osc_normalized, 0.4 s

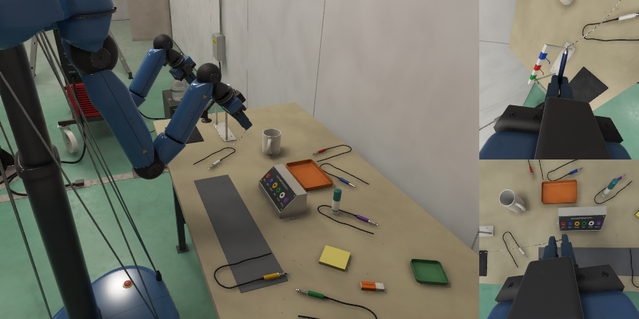R 521 -186 284, 56 0 -83, -1 -100 0, 12. L 522 252 281, 56 1 -83, -81 -21 -55, 8. Base. Camera -57 -1246 850, 40 76 -50, 89 -46 0

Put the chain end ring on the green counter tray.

[0.000, 0.000, 0.000, 0.000, 0.000, 0.000, 0.81, 0.000, 0.000, 0.000, 0.000, 0.000, 0.000, 1.00, 0.065, -0.634, 0.001]
